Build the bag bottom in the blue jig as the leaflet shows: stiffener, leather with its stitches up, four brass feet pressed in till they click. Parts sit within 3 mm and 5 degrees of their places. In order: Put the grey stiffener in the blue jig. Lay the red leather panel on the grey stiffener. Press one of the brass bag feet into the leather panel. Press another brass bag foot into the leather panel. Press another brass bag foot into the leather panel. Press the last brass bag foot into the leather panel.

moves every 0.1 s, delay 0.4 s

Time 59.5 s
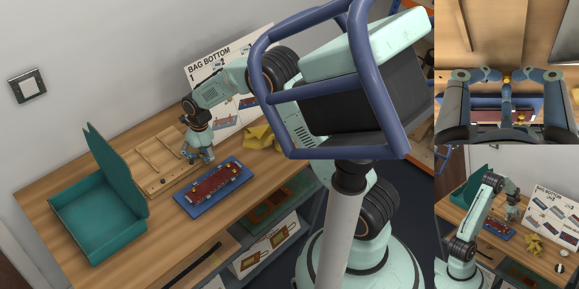C548 R484767473500600499598500519018t500484633i515509633m485509633e530645431

Rt500504496i494496494m507496494
Rt500502496i495497495m505497495
Rt500502498i496498497m504498497
Rt500503498i495497497m504497497
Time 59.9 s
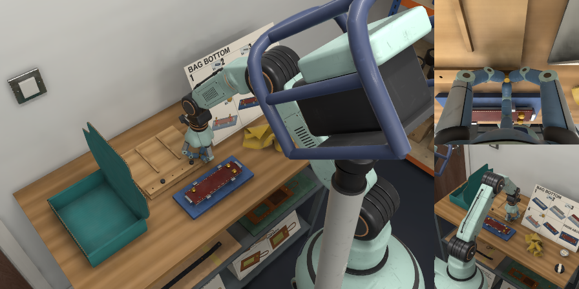C548 R484767473500600500598500519010t500488634i511507634m488507634e530645431

Rt500504498i495497496m505497496
Ri494497496m506497496
Rt500505497i493496495m507497495
R500499500m507496495
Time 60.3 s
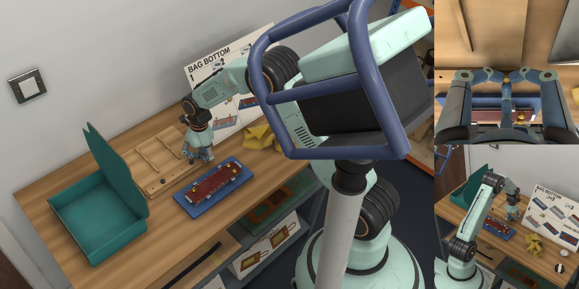C548 R484767473500600499598500519010t500487632i511506632m489506632e530645431

R500495500t500506496i492495494m508496494
R500488500
R500476498t500507496i491494493m509495493
R500468494t500507495i490494492m510494492
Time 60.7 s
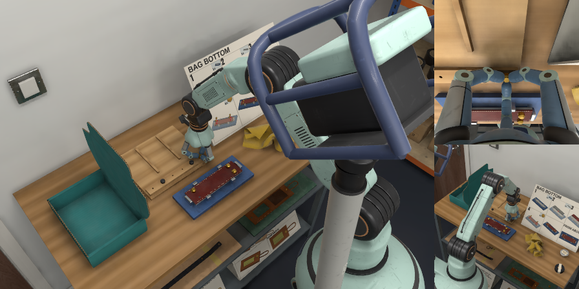C548 R484767473500600499598500519010t500487632i511506632m489506632e530645431

R500473478500498500500
R500483460500496500500t500508494i489493491m511494491
R500493450500495500500t500509494i488493491m512493491
R501498445500495499500
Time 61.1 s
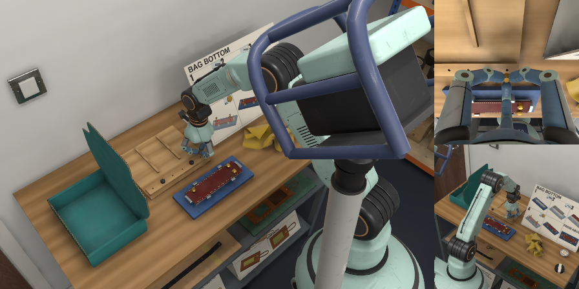C548 R484760473500600500598500519010t500487632i511506632m489506632e532642430

R501500445500495499500
R501500445499495500500
R501504453499496500500
R500509463499497500500
